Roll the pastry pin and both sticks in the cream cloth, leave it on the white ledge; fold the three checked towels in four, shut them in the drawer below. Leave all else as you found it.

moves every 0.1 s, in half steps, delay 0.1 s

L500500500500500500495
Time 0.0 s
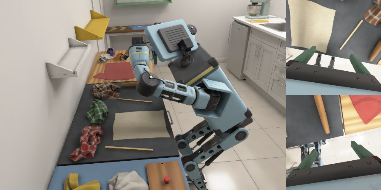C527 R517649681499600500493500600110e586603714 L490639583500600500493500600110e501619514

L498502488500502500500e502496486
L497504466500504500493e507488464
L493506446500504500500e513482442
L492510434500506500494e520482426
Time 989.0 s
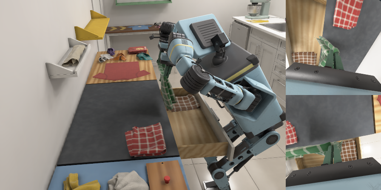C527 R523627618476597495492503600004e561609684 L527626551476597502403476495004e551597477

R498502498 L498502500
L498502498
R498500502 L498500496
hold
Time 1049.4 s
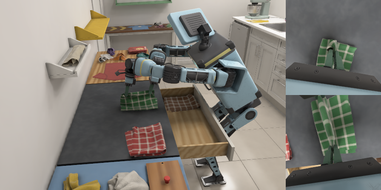C527 R505677599474594479493520598005e525631686 L465677597476595479494520598007e535623556

R504526514474500497500 L502524520474498497500
R504524514478500497500 L502524520478500497500
R504524510480500500500 L500524516480500500500
R504524508482500500500 L500524512482500500500
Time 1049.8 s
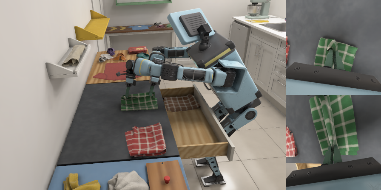C527 R506682602475589463494537593005e525639698 L465682602477590463493537593007e534626569

R504524508482500498500 L502522512484500500500
R502522508482500498500e505524534 L500520512484500500500
R502520506484500500500 L500520508484500498495
R502518506486498500500 L500518508486500498500
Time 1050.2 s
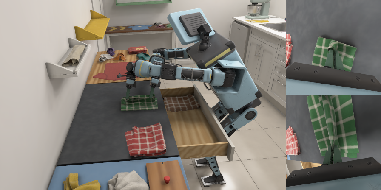C527 R507687603476584451494549587005e526645706 L465687604478584451494549587003e534630579

R502518504490498498500 L500516508490502500500
R502516504492500498500 L502514506492502500500
R502510502492500500500 L500512502492500500500
R502506500
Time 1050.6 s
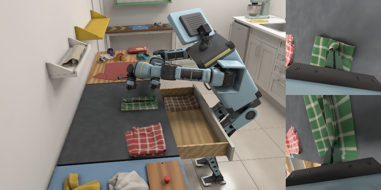C527 R507690604476581446494554584005e527649710 L465690605478581446494554584003e535633584

hold
hold
hold
hold
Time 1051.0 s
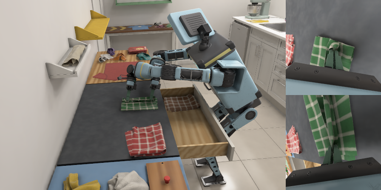C527 R507690604476581446494554584005e528650710 L465690605478581446494554584003e535633585

R500500502502500500509 L500500502502500500510
R500500502504500500510 L500502502504500500507
R500500502504500500503 L500502500504500500500
R500500502504500500497 L500500502504500500504
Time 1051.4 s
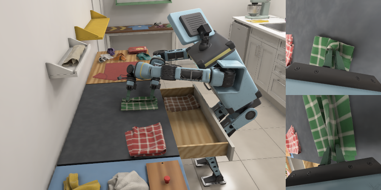C527 R507690604476582448494552585010e527649709 L465690605478582448494552585010e535633584

R500500502504500500500 L500500504504500502500
R500500504506500500510 L500500504506500502509
R500498506510500500500 L498500504510500500500
R500498508516500500509 L498500506516500500508
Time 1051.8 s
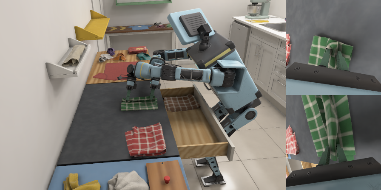C527 R507690605476584452494548587022e527647708 L465690606477585452494548587023e535632581

R500498508518500500500 L500498510518500500500
R498498510518502500509 L500498510518500502509
R500498510518500502500 L500498510518500502500
R500496508516500502500 L500498508518500500500
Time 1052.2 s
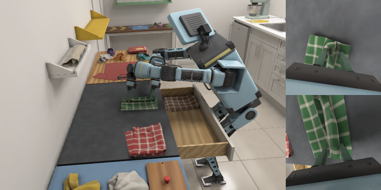C527 R507690607475590464493536593040e526643703 L465690608476590464493536593040e534631575

R500498504510500500500 L500498504512500500500
hold
hold
hold
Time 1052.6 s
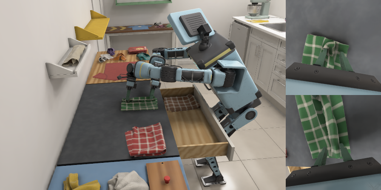C527 R507690608475591468493531595040e525642702 L465690609476592469493531595040e534630573

hold
R500500504514500502506 L500502504514500500507
R498500508528500503514e497468460 L500504508526500503514
R500500508534500503500e497464450 L500504508532500503500
R500500510532502503504e499470452 L500502512532500503505
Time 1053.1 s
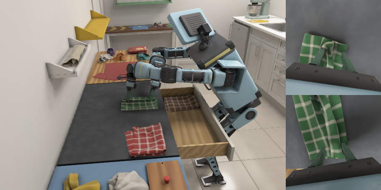C527 R506690609474595481493518598054e525636695 L465690610475595480493518598054e533630565

R500500514530502503500 L500502514530500503500
R498498516528500503500 L498498516528500503500
R500500520524500503500 L498502520524500501500
R497502526522500501504 L497502526522500501503
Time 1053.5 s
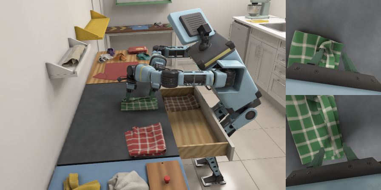C527 R506690612472596502493496600058e525632687 L465690613474596502493496600059e534633557

R497500528518500500500 L497502528518500502500
R497500526512500500500 L497500526512500502500
R499500526506500500500 L499500526506500500500
R499500528 L499500528
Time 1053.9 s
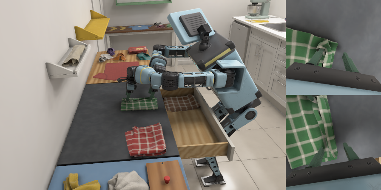C527 R506691618472595513493484599062e525631688 L464691619473595513493485599062e534635557

R497500526 L497502526
R497500524 L497500524
R500500518 L498500518
R500500514 L500500514
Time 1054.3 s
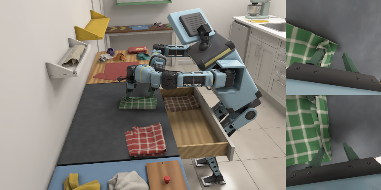C527 R506690624471595513493484598062e525631693 L464691625473595513493485599062e533635563

L500500508
hold
hold
hold
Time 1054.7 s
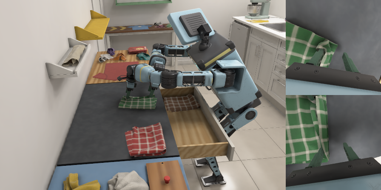C527 R506691625471595513493484598062e525631694 L464691626473595513493485599062e533635564

R498490506498500500500 L498488502
R498478512496500500497e502484518 L498474502
R498472516494500500500e503478528 L500466502
R498470518494500500500 L502466494498500500495
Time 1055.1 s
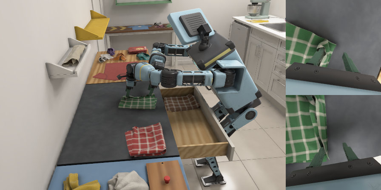C527 R505686627471595510493488599059e525628697 L464685626473595513493485599062e533632564

R490472518494502500500 L507464470
R484476518494500498497 L515464444496502498495
R474476515494500498500 L522466423494500498500
R466478513492500500500 L526474415494500498496
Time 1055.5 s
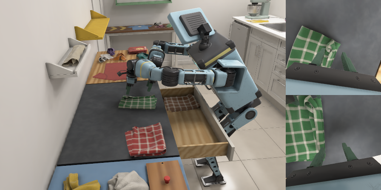C527 R501681631472596506493492599056e526627703 L467678615474596510493488599053e535627553

R458482511492500500500 L530488417494500496500
R446488511494500500496 L534500425494500494496
R428490506496500500500 L542510429492500494500
R412490504496500500500 L546516433492500496497
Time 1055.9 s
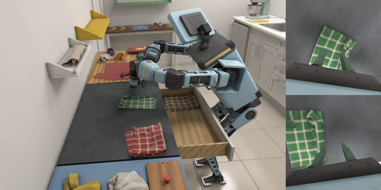C527 R489677633472596501493497600052e526627705 L474677598476597505493493599045e540626537

R412492500496500500500e497502476 L541518447492500496500
R418496498496500500500e497500468 L529520465492500496500e511496470
R426502490e495506456 L516520482494500496500
R434506482498500500497e497506448 L508518494496500498500
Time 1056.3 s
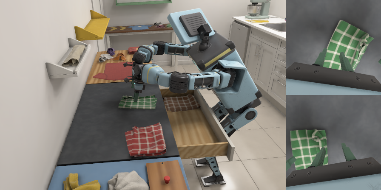C527 R470676632473596499493500600052e525628698 L481681589479598500493498600042e543626530

R449510479 L504520496
R463508479 L500516498498500500497
R480506488 L500508500498500500497
hold
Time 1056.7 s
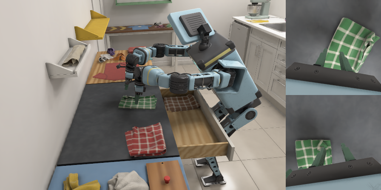C527 R462678628473596498493500600049e525629688 L481685589479598499493500600039e543627530

hold
hold
hold
hold
R502500480500500500497 L496504500510500500491
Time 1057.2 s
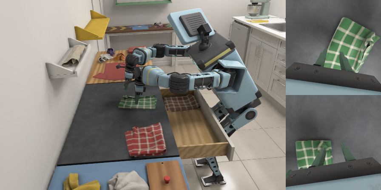C527 R462678628473596498493500600049e525629689 L481685589479598498493500600039e543627530

R505502462500500500494 L490508502520500500480
R507506450 L488510500522500503500
R505506454502500498500 L488510502522500503492
R505508466 L490512504520500500500
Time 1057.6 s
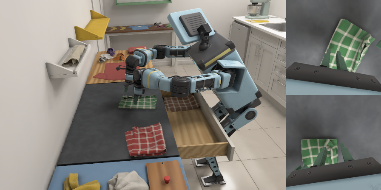C527 R463679619474596499493500600043e526630679 L479687589478597514493484599012e545631525

R505512478 L492512504518500500497
R502520488 L494512504516500502500
R500526492500500500497 L496512504514500502500
R500530494 L496514504512500502500
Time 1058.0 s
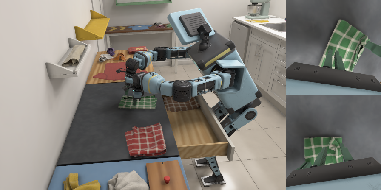C527 R463683616474597499493499600041e527633675 L478689590477594526493472596009e546635522

R500532494 L496512502512500502491
R500528496 L498510504512500500500
R500520498 L498508504512500500500
R502510500
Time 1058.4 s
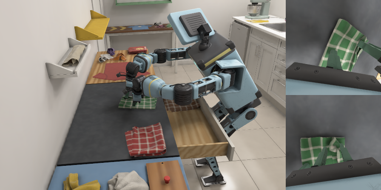C527 R463689615474597499493499600040e527636674 L477692591477591534493463593000e548639520

hold
R500500500
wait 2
L500502500
L500504502
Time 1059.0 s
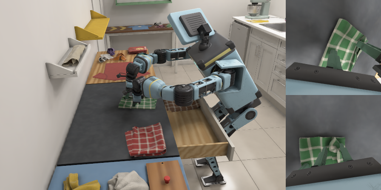C527 R463690615474597499493499600040e527636674 L477692591477591535493463593000e548639520

L498506502
L498506502
L500506502
L500506502502500500500
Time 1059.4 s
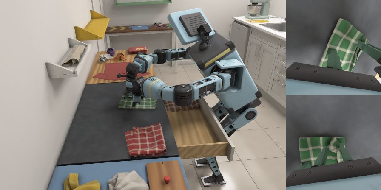C527 R463690615474597499493499600040e527636674 L476693592477591535493463593000e547640521

L498506502
L498506502
hold
hold
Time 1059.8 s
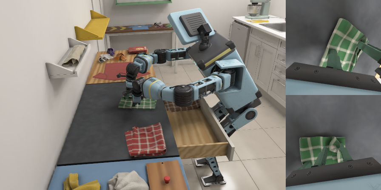C527 R464689615474597499493499600040e527636674 L476693592477590536494462592000e547640521

R500500500500500500460
L500508502
R498500500
hold
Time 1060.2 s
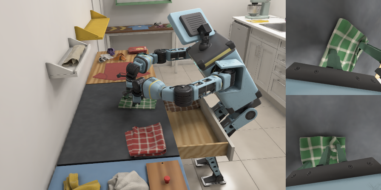C527 R463689615474596499493499600008e527636674 L476693592476590536494462592000e547640521

hold
hold
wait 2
R496500502488500500500e493496524
R494498506478500497500
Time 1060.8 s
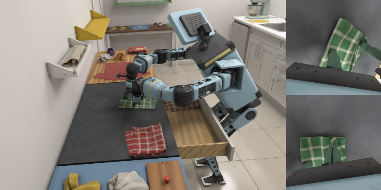C527 R464689614474596498493501600002e526636676 L476693592476590536494462592000e547640521

R490496510474500497500
R488498510474500497500
R488498512476498497500
R490498514476498497500
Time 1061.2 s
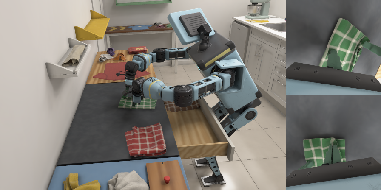C527 R461688617475595479493520598002e525638687 L476693592476590536494462592000e547640521

R490498514474500497500
R490500512474500497500
R492504512474500497500
R494506512474500497500
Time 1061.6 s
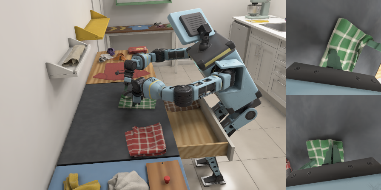C527 R459688620477589462493538592002e525643697 L476693592476590536494462592000e547640521

R494510512474500497500
R494512512472500497500
R494512512472500497500
R496510512474500497500
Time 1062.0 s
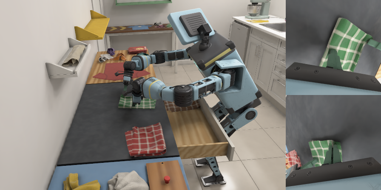C527 R458689623478579442495558581002e527651705 L476693592476590536494462592000e547640521

R496508508474500497500e511528528
R498506502476500499500
R498504502484500500500
hold
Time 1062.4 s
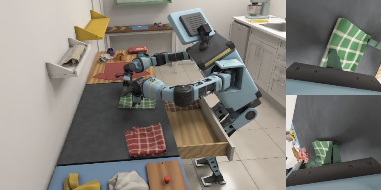C527 R457691624479569431495570571002e529657710 L476693592476590536494462592000e547640521

hold
hold
hold
R500502500500500500510
R500500500500498500512 L500506500498500498500
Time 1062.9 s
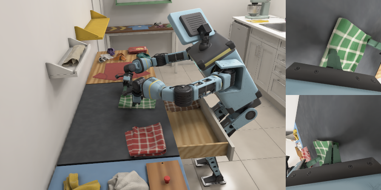C527 R457691624479568430495571570009e529657710 L476693592476590536494462592000e547640521

R500500502
R498498506500500500504 L500504500498500500510
R498494514504500500500 L502496498498500500507
R499488524510500500504 L504490494500500500507
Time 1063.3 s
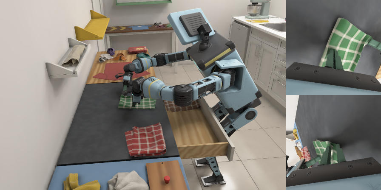C527 R457690626479569431494570571018e529656711 L476693592477591534493463593004e547640521

R501482530512500500500 L502480490
R503476532514500500506 L502468488498500500510
R505470532520500500500 L498462484492500500500
R511464530528500503506 L493462478488500502510
